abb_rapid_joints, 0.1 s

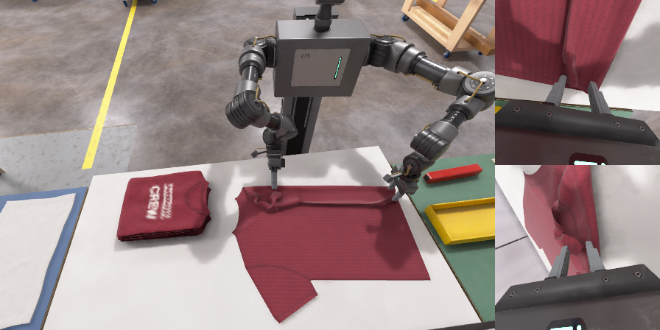R joints 95 9 -138 128 -75 -63 127, 498 -182 46, 70 1 -71, -71 -2 -70, 32. L joints 98 36 -120 96 -64 4 -120, 536 305 49, 0 0 -100, -100 -2 0, 42. Torso joints 720. Base. Camera 1098 -256 956, -61 -4 -79, -2 100 -3
T_ROB_R: MoveAbsJ [95.1,8.5,-137.5,127.7,-74.6,-62.7,126.9], vmax, fine, tool0;
T_ROB_R: g_MoveTo 31.6;
T_ROB_L: MoveAbsJ [98.0,36.0,-120.4,95.6,-63.8,3.9,-120.2], vmax, fine, tool0;
T_ROB_L: g_MoveTo 42.1;
Set_torso [720.1];
Set_base [0.0,0.0,0.0];

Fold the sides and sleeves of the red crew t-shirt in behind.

T_ROB_R: MoveAbsJ [94.9,8.8,-137.3,127.4,-74.2,-62.7,126.0], vmax, fine, tool0;
